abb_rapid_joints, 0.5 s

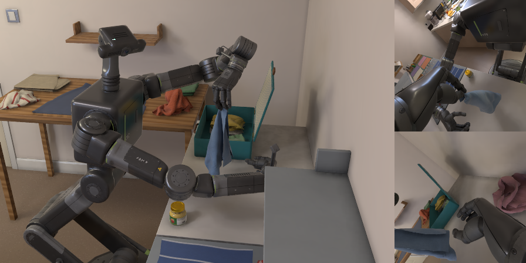R joints 72 8 -55 37 125 -82 7, 543 47 162, -78 60 -18, 63 74 -25, 30, tips 15 24 124, 21 69 125, 4 69 125, -13 70 122, -27 71 109. L joints 105 30 -65 84 129 -100 -52, 414 80 358, 0 0 -100, 52 86 0, 0, tips 11 -43 124, 21 -47 125, 9 -54 127, -13 -47 121, -28 -49 109. Torso joints 243. Base. Camera 644 -1337 951, -20 88 -44, 98 22 0
T_ROB_R: MoveAbsJ [72.4,8.1,-55.2,37.4,125.1,-82.4,7.2], vmax, fine, tool0;
T_ROB_R: g_MoveTo 30.1;
T_ROB_R: Set_thumb [14.9,24.4,124.4];
T_ROB_R: Set_index [20.9,69.5,125.1];
T_ROB_R: Set_middle [4.0,69.5,125.3];
T_ROB_R: Set_ring [-12.9,70.0,121.5];
T_ROB_R: Set_little [-27.4,71.3,108.9];
T_ROB_L: MoveAbsJ [104.8,29.7,-65.0,83.7,129.5,-100.0,-51.6], vmax, fine, tool0;
T_ROB_L: g_MoveTo 0.0;
T_ROB_L: Set_thumb [11.5,-42.9,124.2];
T_ROB_L: Set_index [21.4,-47.0,124.5];
T_ROB_L: Set_middle [8.9,-54.1,127.3];
T_ROB_L: Set_ring [-12.7,-46.9,121.2];
T_ROB_L: Set_little [-27.9,-48.8,109.5];
Set_torso [243.4];
Set_base [0.0,0.0,0.0];

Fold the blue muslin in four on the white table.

T_ROB_R: g_MoveTo 30.3;
T_ROB_R: Set_thumb [14.7,25.1,124.4];
T_ROB_R: Set_index [20.9,69.5,125.0];
T_ROB_R: Set_middle [4.0,69.5,125.2];
T_ROB_R: Set_ring [-12.9,70.1,121.5];
T_ROB_R: Set_little [-27.3,71.3,108.8];
T_ROB_L: Set_thumb [20.5,-82.6,100.7];
T_ROB_L: Set_index [18.1,-26.2,113.5];
T_ROB_L: Set_middle [4.7,-38.1,119.3];
T_ROB_L: Set_ring [-12.7,-46.7,121.1];
T_ROB_L: Set_little [-27.8,-48.8,109.5];
Set_base [-0.1,-0.1,0.0];
